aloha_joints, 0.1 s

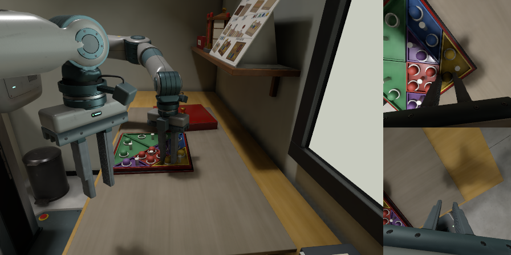R joints 100 76 -95 120 -86 92 -96, 470 -441 969, 0 0 -100, -64 -76 0, 31. L joints 88 -6 -102 70 -88 78 -44, 609 -153 846, 0 0 -100, 86 -50 0, 31. Torso joints 679. Base. Camera 597 -801 1247, 12 91 -40, 99 -12 4
[1.538, -0.110, -1.778, 1.213, -1.535, 1.368, -0.775, 0.24, 1.742, 1.331, -1.666, 2.101, -1.502, 1.614, -1.672, 0.24, 0.679, 0.000, 0.000, 0.000]

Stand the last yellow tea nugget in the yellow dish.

[1.540, -0.108, -1.776, 1.215, -1.533, 1.368, -0.776, 0.30, 1.742, 1.331, -1.666, 2.100, -1.502, 1.614, -1.672, 0.24, 0.679, 0.000, 0.000, 0.000]
